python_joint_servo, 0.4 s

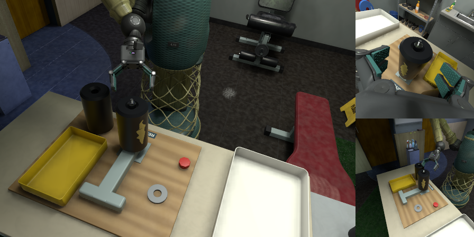R joints 150 29 35 122 54 37 103, 782 -101 254, 83 14 -55, 16 -99 0, 112. Torso joints 537. Camera 1414 44 778, -71 2 -71, -7 99 9
arm.servo_j([2.622, 0.503, 0.608, 2.134, 0.939, 0.651, 1.803])
arm.gripper.move(0.112)
torso.move(0.537)

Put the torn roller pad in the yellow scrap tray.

arm.servo_j([2.596, 0.495, 0.612, 2.112, 0.927, 0.649, 1.807])
